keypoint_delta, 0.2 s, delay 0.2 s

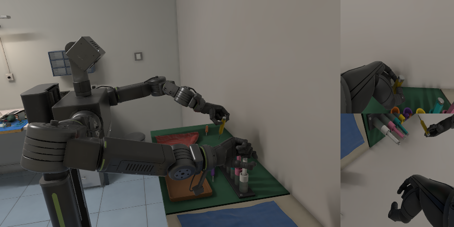R 201 322 530, 91 4 -42, 42 -2 91, 13, tips 14 22 91, 14 57 92, 6 37 63, -8 34 55, -18 33 50. L 199 370 908, 41 75 -52, -85 11 -51, 5, tips 15 -26 90, 15 -49 91, 5 -38 53, -8 -36 47, -18 -35 43. Base. Camera 564, -2 32 95, 100 7 0

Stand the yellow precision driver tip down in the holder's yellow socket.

R500500500502500504498500496t500500500i500500500m500500500r500500500l500500500 L492531456549419459537425459t500493497i501506497m500500500r500501500l500500500
